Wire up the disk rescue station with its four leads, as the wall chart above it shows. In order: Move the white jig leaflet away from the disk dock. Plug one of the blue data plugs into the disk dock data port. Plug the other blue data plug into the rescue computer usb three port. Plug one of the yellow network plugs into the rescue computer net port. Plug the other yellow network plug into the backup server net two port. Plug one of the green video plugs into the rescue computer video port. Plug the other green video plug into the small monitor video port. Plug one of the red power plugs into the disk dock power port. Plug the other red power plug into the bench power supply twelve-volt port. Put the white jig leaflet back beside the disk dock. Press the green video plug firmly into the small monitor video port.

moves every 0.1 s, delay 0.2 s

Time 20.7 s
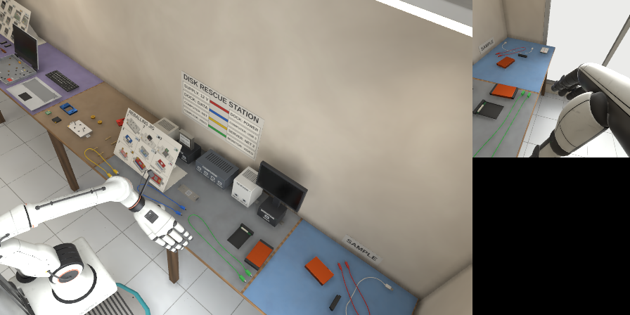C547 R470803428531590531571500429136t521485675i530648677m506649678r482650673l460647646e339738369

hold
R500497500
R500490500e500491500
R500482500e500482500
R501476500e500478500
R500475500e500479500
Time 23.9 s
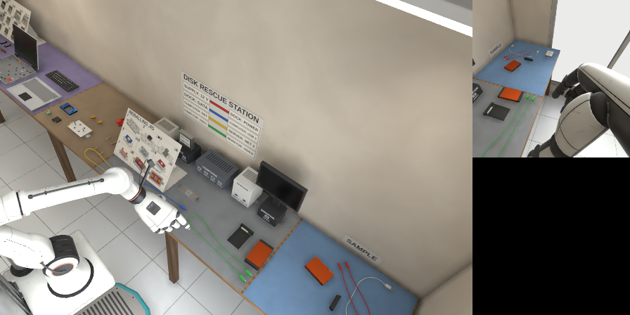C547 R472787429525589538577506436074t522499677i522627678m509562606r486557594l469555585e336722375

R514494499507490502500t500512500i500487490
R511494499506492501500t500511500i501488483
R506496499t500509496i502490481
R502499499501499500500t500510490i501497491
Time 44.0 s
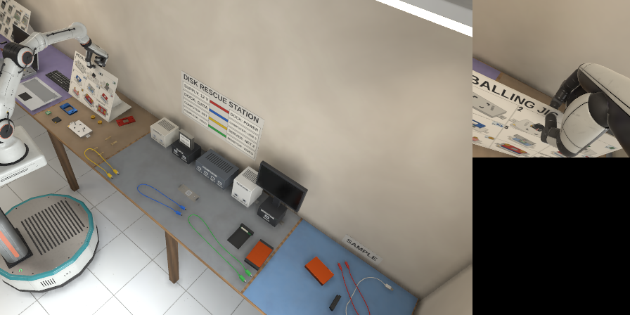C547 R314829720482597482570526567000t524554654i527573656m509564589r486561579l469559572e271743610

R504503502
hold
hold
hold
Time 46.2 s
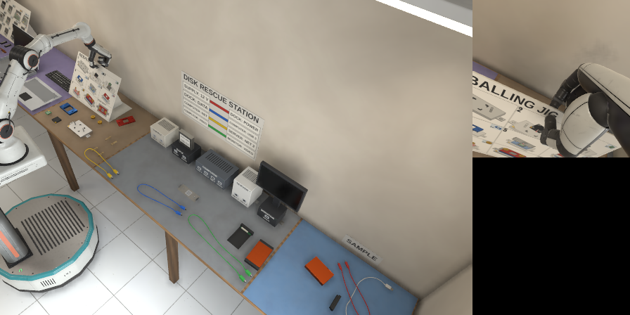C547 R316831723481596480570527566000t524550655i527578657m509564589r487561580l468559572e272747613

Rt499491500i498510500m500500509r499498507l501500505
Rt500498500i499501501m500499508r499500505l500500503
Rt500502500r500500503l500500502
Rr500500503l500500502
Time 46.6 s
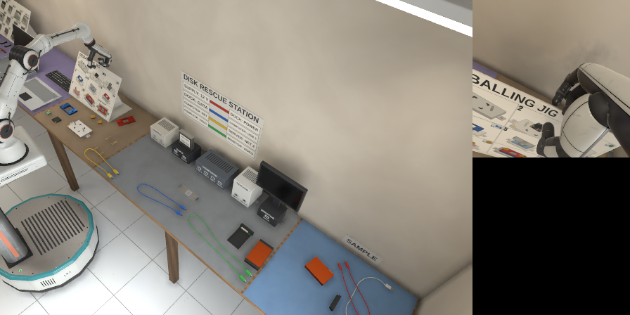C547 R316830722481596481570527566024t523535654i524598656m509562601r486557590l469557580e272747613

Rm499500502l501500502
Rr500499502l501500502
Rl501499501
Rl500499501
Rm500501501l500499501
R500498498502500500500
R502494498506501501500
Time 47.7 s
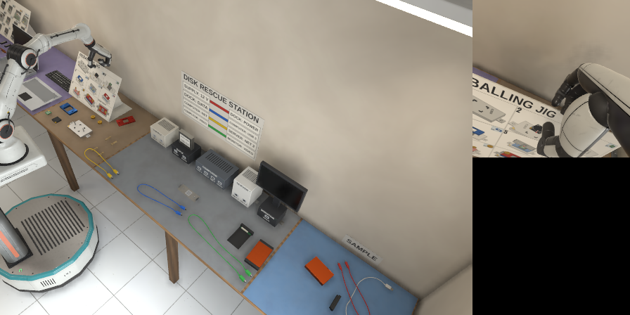C547 R317827723478597490571522567021t524537654i524597657m508562606r486557594l469555584e272741607

R512479484513510508500
R514489475512512509500
R513498469510513510500
R513501467509513509500
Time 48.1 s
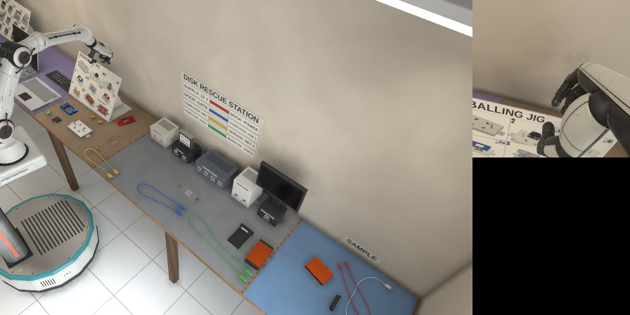C547 R321817720468594514577518561021t524537654i524596657m509562605r486557594l469555584e272731594

R512503468509514508500
R512503469509514508500
R511503468508514507500
R511503468507515506500
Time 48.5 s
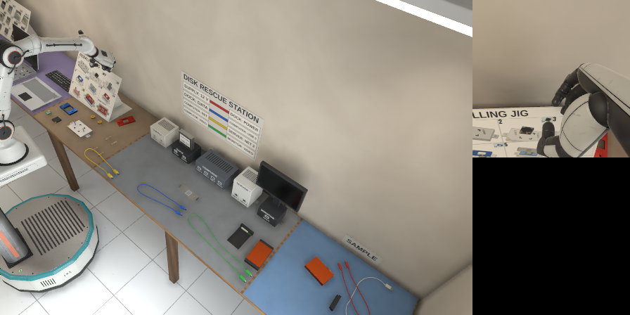C547 R326818708460585535586521546021t524537654i524596657m509562605r486557594l469555584e271724582

R509503470507515506500
R510504469508516505500
R509504469507516504500
R509503469507516504500
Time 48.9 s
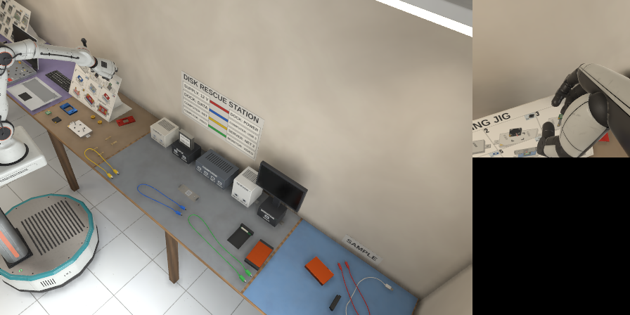C547 R331819695463576554592525529021t524537654i524596657m509562605r486557594l469555584e267719572

R506502477505512503500
R503501489
R500500498500501500500
hold
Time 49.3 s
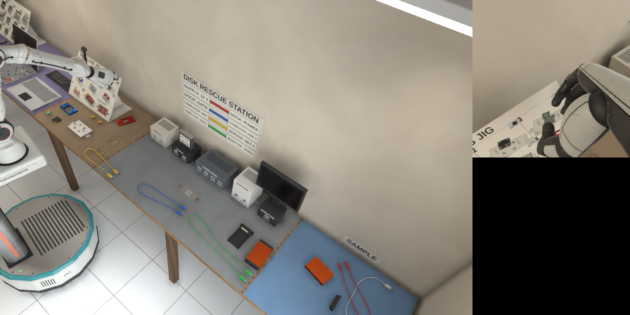C547 R335820685472568568595528511021t524537654i524596657m509562605r486557594l469555584e264717566

hold
R504501486503507501500
R508503474505514502500
R508503468506517502500
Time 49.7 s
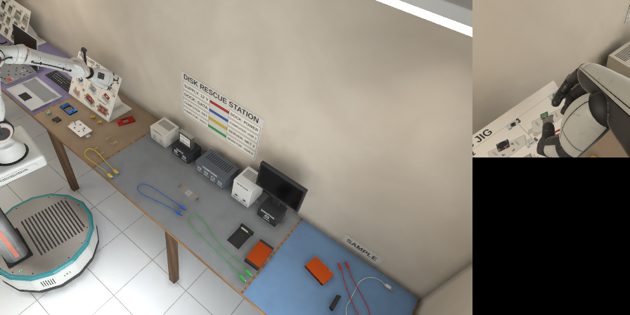C547 R335820685473568568595528510021t524537654i524596657m509562605r486557594l469555584e263717565

R508502470507517502500
R508504469506518502500
R509504469505517501500
R509505469504518500500
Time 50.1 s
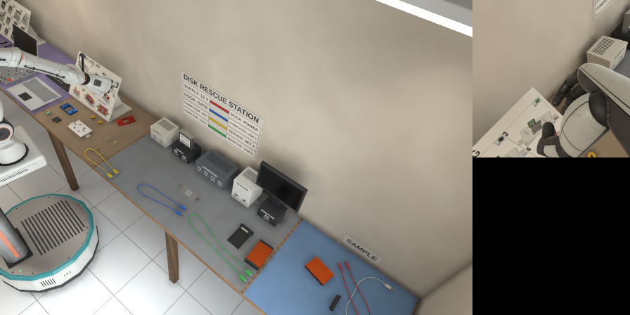C547 R340821673489560579594532489021t524537654i524596657m509562605r486557594l469555584e258715559

R509505469504519500500
R509506468503519501500
R510504468503518500500
R510504469502519500500
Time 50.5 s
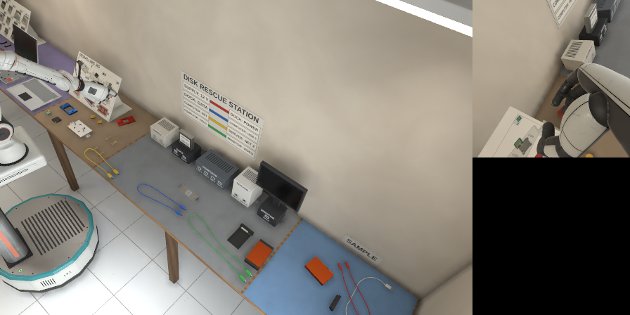C547 R345822660511554583588534466021t524537654i524596657m509562605r486557594l469555584e254714555

R509504470502519500500
R509505470501519500500
R510504470501519500500
R510503471500519500500
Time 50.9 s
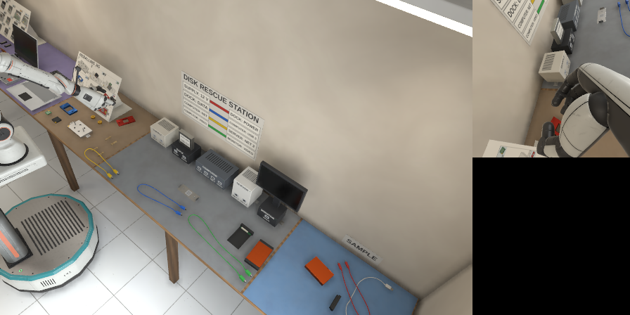C547 R351824646534551579575536445021t524537654i524596657m509562605r486557594l469555584e253714553

R510503471499519500500
R509503472499519500500
R510503473499519500500
R510503474499520500500
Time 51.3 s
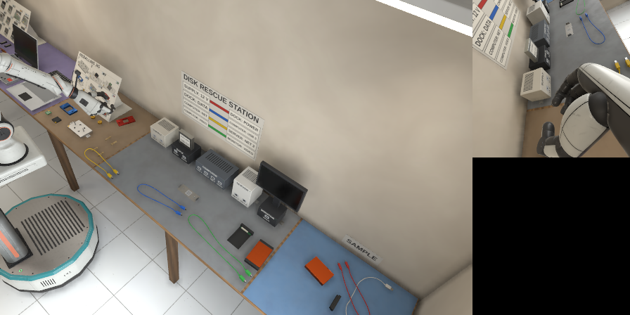C547 R357825633554551567557536426021t524537654i524596657m509562605r486557594l469555584e254714555

R510502475499520501500
R510502477499518501500
R510502479498516501500
R507501484498513501500
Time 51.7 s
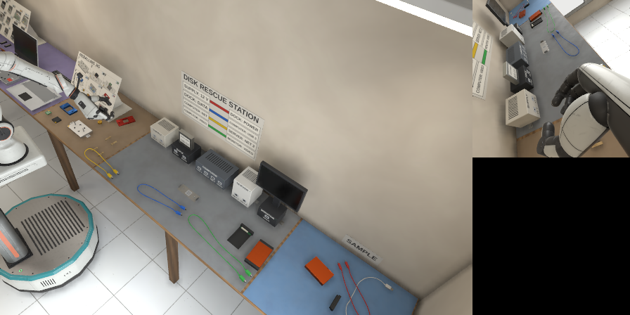C547 R362826620571552548533535413021t524537654i524596657m509562605r486557594l469555584e257715559

R504501489499509501500
R503500494500505500500
hold
hold
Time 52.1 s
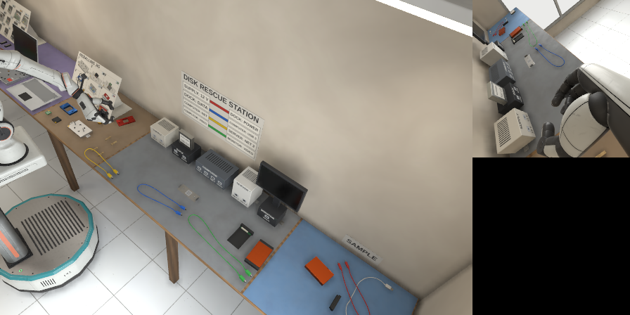C547 R365827614576554535519534408021t524537654i524596657m509562605r486557594l469555584e259715562

hold
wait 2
R501499499
R502500498
hold
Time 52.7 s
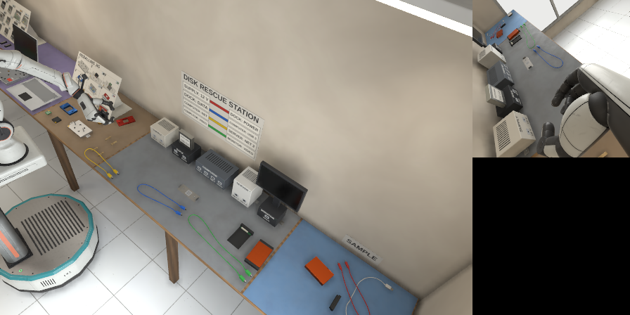C547 R365827613577554534517534408021t524537654i524596657m509562605r486557594l469555584e260716563

hold
hold
B500499500
B501492500
R500499499 B504481500
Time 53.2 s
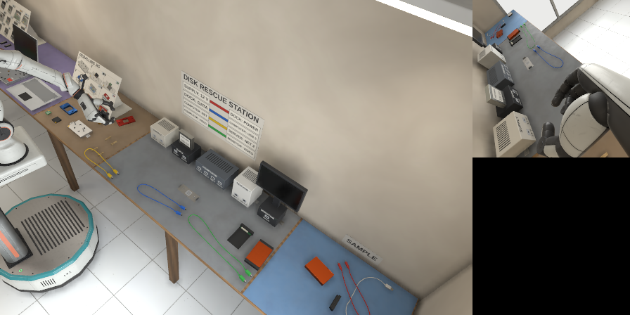C547 R366827613577554534517534408021t524537654i524596657m509562605r486557594l469555584e260716563

B506470500
B508460500
B509451500
B510444500
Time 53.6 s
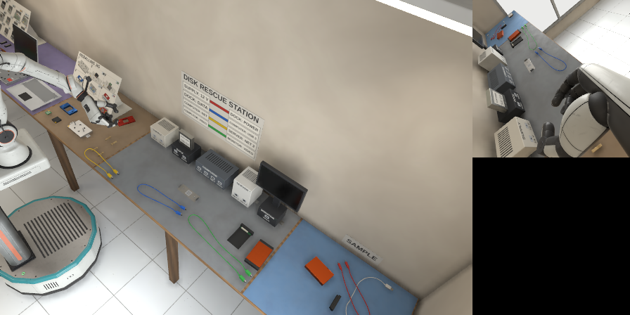C547 R375827606577554534517534408021t524537654i524596657m509562605r486557594l469555584e270716555

B511440500
B512436500
B512436500
B511439501
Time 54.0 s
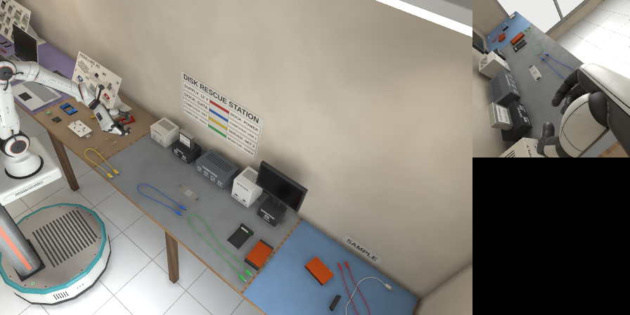C547 R394827592577554534517534408021t524537654i524596657m509562605r486557594l469555584e285716544

B511442501
B509448500
B508457500
B506466500
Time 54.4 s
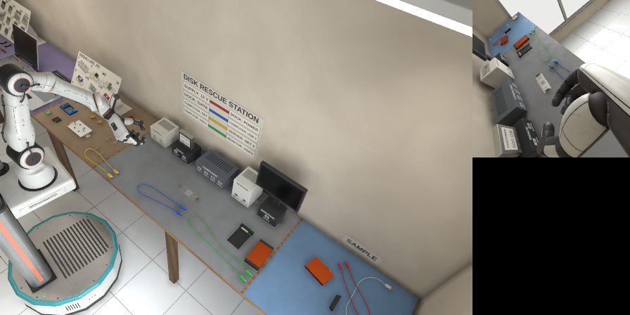C547 R418827575577554535518534408021t524537654i524596657m509562605r486557594l469555584e312716524

B504477500
B502489500
hold
hold
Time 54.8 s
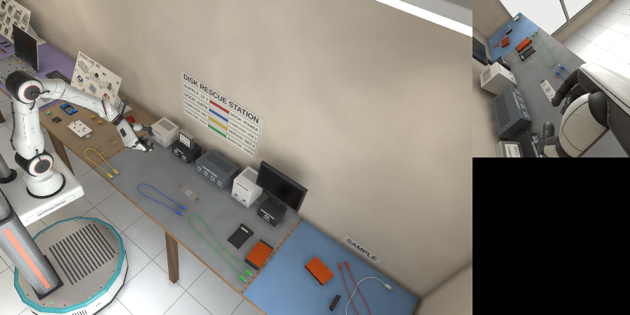C547 R427827568577554535518534408021t524537654i524596657m509562605r486557594l469555584e320716518

hold
hold
R503504493499501502500
R506509487498502504500
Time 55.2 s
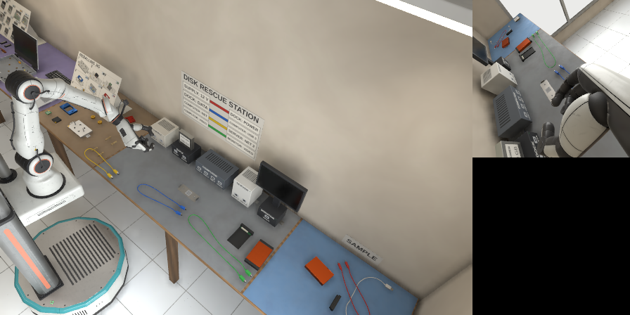C547 R426827569577554534518534408021t524537654i524596657m509562605r486557594l469555584e320716518

R511516477497504507500
R516522468495505509500
R519527462494506511500
R520528460494507512500
